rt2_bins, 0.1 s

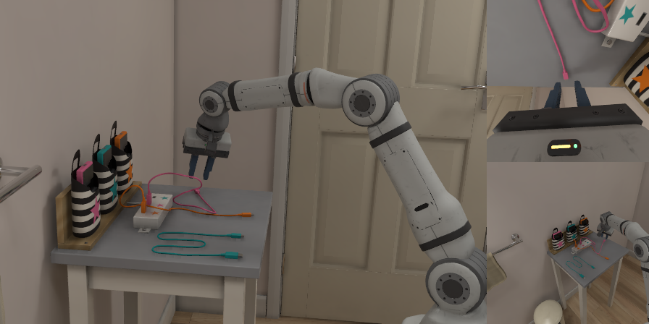R 711 -151 906, 31 -23 -92, 83 54 15, 26. Base. Camera 48 1290 1409, 34 -90 -28, -93 -36 3

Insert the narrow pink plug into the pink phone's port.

0 129 127 126 114 128 129 194 128 128 128
